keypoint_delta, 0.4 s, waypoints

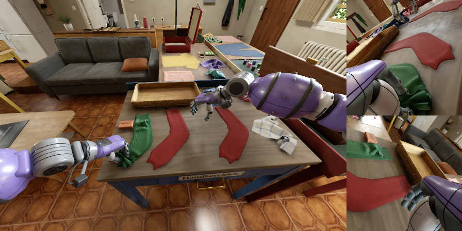R 128 390 393, 0 100 0, -77 0 64, 53, tips 15 13 124, 21 80 125, 4 81 125, -13 80 122. L -201 449 217, 7 99 8, -60 10 -79, 9, tips 14 -29 125, 21 -53 126, 4 -52 126, -13 -48 122. Base. Head -5 45. Camera 1267, 0 71 71, 100 0 0

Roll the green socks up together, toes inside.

R500500500496500503503500498t500500500i500500500m500500500r500500500 L512493517482497476471505463t502478494i499513495m501507497r500500500 B500500500 E500501
